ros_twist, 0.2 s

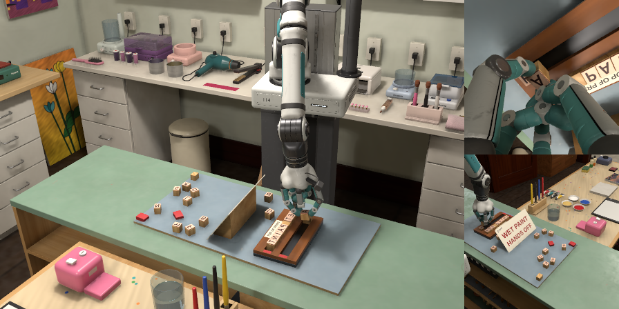R 541 181 74, 1 13 -99, -8 -99 -13, 18, tips 0 -25 148, -14 4 119, 7 10 148, -7 11 148, 20 7 91. Base. Camera 1795 496 927, -82 -34 -46, -37 93 -4

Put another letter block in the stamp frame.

twist: {linear: {x: 0.000, y: -0.004, z: 0.000}, angular: {x: -0.02, y: 0.01, z: -0.06}}
gripper: {position: 0.003}
thumb: {thumb_x: 0.000, thumb_y: 0.000, thumb_z: 0.000}
index: {index_x: 0.000, index_y: 0.000, index_z: 0.000}
middle: {middle_x: 0.000, middle_y: 0.000, middle_z: 0.000}
ring: {ring_x: 0.000, ring_y: 0.000, ring_z: 0.000}
little: {little_x: 0.000, little_y: 0.000, little_z: 0.000}
cmd_vel: {linear: {x: 0.000, y: 0.000}, angular: {z: 0.00}}
